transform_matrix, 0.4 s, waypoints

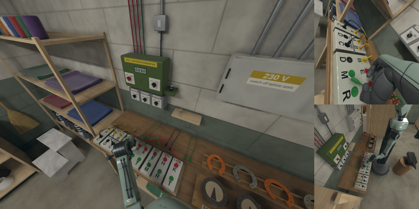R 429 -348 97, -14 -13 -98, 68 -74 0, 10, tips 22 36 129, 23 77 131, 8 52 90, -14 48 80. Base. Head -62 38. Camera 70 -76 839, 37 -70 -62, -88 -47 0
matrix: 0.722 0.677 -0.144 0.429 0.664 -0.736 -0.130 -0.348 -0.194 -0.001 -0.981 0.097; gripper: 0.010; thumb: 0.022 0.036 0.129; index: 0.023 0.077 0.131; middle: 0.008 0.052 0.090; ring: -0.014 0.048 0.080
base: 0.000 0.000 0.000
head: -1.083 0.664

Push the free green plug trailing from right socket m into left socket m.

matrix: 0.730 0.660 -0.178 0.438 0.642 -0.752 -0.150 -0.338 -0.233 -0.004 -0.972 0.055; index: 0.024 0.077 0.131
